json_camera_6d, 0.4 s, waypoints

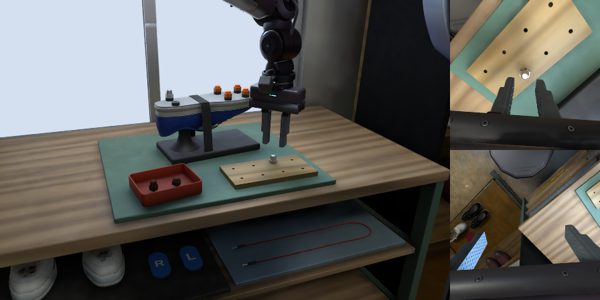R 444 -250 672, -1 92 39, -96 -11 25, 110. L 111 -23 899, -1 92 39, -88 -19 44, 29. Base. Camera 406, 1 -92 -39
{"right": {"position": [0.444, -0.250, 0.672], "rotation": [-0.275, 0.369, -0.888, -0.961, -0.114, 0.251], "gripper": 0.110}, "left": {"position": [0.111, -0.023, 0.899], "rotation": [-0.479, 0.333, -0.812, -0.878, -0.194, 0.438], "gripper": 0.029}, "base": [0.000, 0.000, 0.000]}

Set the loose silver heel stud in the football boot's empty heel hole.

{"right": {"position": [0.445, -0.250, 0.672], "rotation": [-0.275, 0.370, -0.887, -0.961, -0.115, 0.250], "gripper": 0.110}, "left": {"position": [0.110, 0.015, 0.916], "rotation": [-0.472, 0.334, -0.816, -0.882, -0.190, 0.432], "gripper": 0.029}, "base": [0.000, 0.000, 0.000]}
